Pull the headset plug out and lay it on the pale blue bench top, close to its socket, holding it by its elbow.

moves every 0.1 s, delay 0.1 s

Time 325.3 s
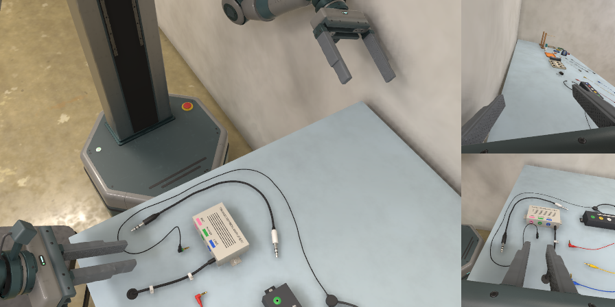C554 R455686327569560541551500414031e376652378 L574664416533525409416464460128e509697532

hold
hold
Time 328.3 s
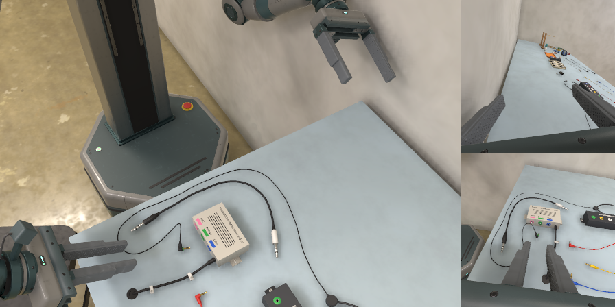C554 R455686327569560541551500414031e376652378 L574664416533525409416464460128e509697532

hold
hold
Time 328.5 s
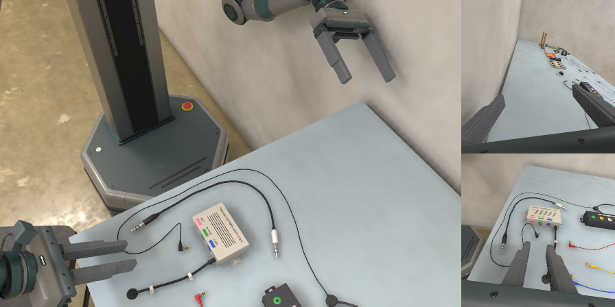C554 R455686327569560541551500414031e376652378 L574664416533525409416464460128e509697532

hold
hold
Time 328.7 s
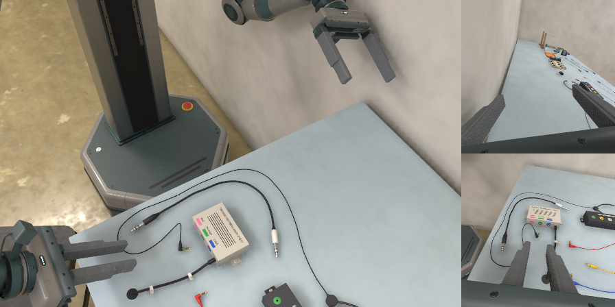C554 R455686327569560541551500414031e376652378 L574664416533525409416464460128e509697532

hold
hold
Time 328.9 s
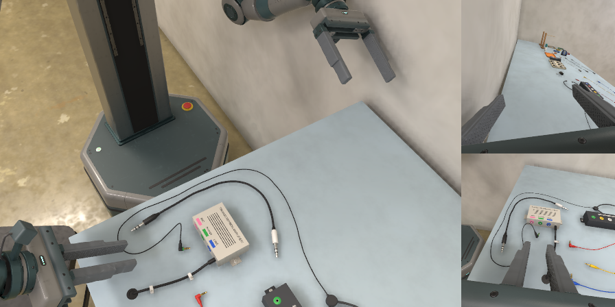C554 R455686327569560541551500414031e376652378 L574664416533525409416464460128e509697532

hold
hold
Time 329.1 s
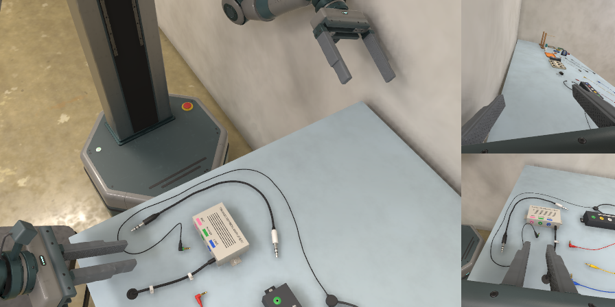C554 R455686327569560541551500414031e376652378 L574664416533525409416464460128e509697532

hold
hold
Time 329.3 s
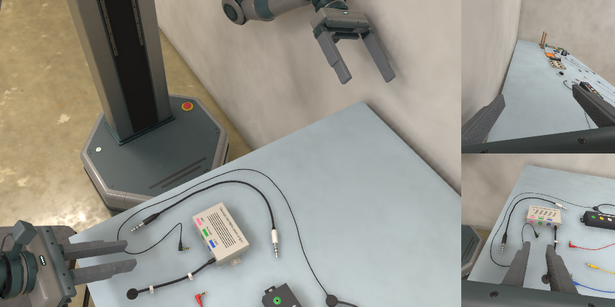C554 R455686327569560541551500414031e376652378 L574664416533525409416464460128e509697532

hold
hold
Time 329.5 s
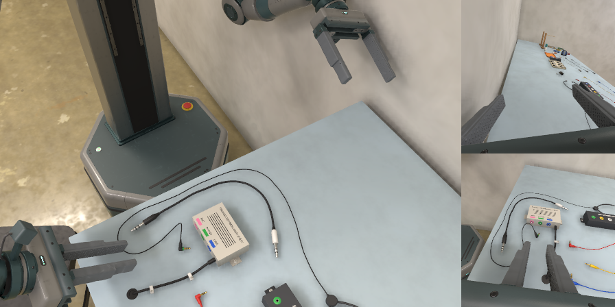C554 R455686327569560541551500414031e376652378 L574664416533525409416464460128e509697532

hold
hold
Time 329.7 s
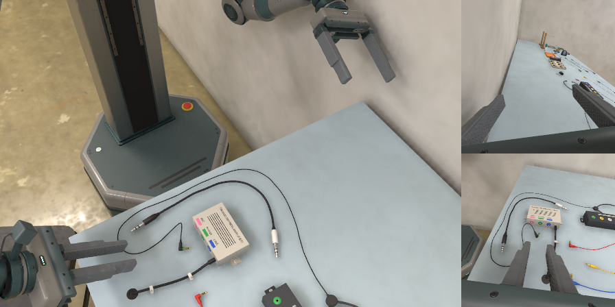C554 R455686327569560541551500414031e376652378 L574664416533525409416464460128e509697532

hold
hold
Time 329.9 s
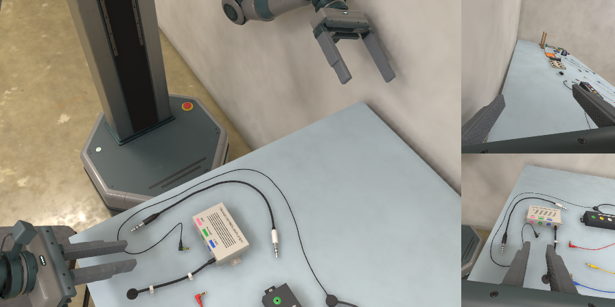C554 R455686327569560541551500414031e376652378 L574664416533525409416464460128e509697532

hold
hold
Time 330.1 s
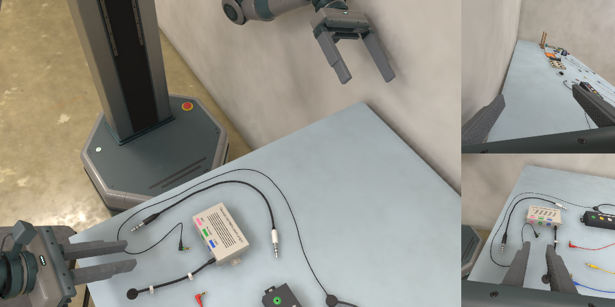C554 R455686327569560541551500414031e376652378 L574664416533525409416464460128e509697532

hold
hold
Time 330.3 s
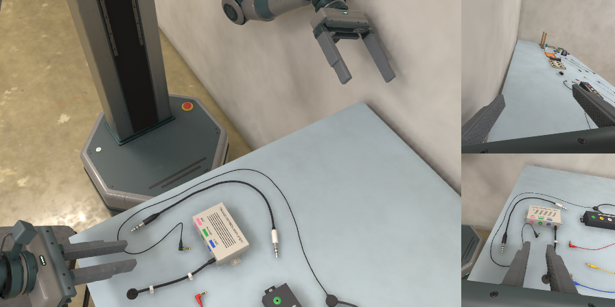C554 R455686327569560541551500414031e376652378 L574664416533525409416464460128e509697532

hold
hold
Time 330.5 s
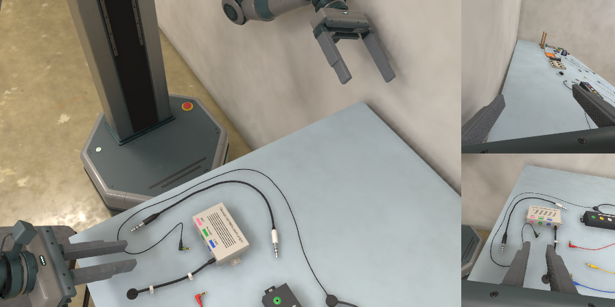C554 R455686327569560541551500414031e376652378 L574664416533525409416464460128e509697532

hold
hold
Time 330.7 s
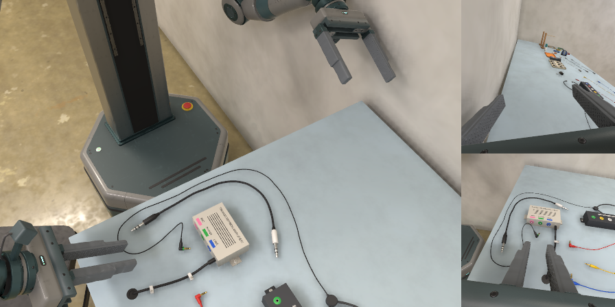C554 R455686327569560541551500414031e376652378 L574664416533525409416464460128e509697532

hold
hold
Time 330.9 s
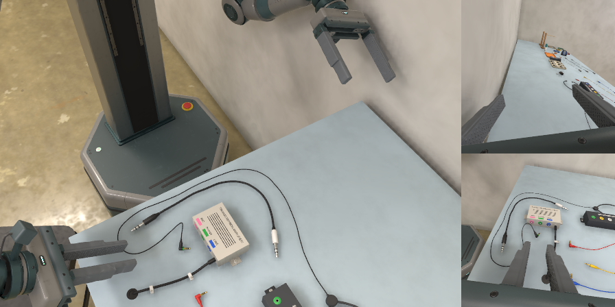C554 R455686327569560541551500414031e376652378 L574664416533525409416464460128e509697532

hold
hold
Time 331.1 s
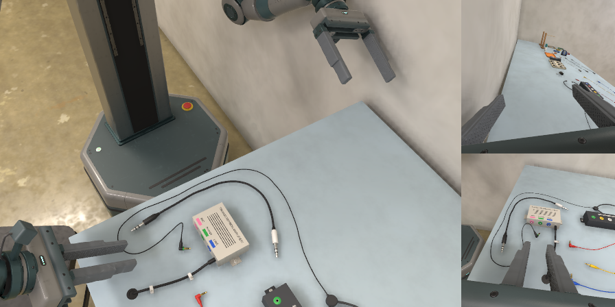C554 R455686327569560541551500414031e376652378 L574664416533525409416464460128e509697532

done
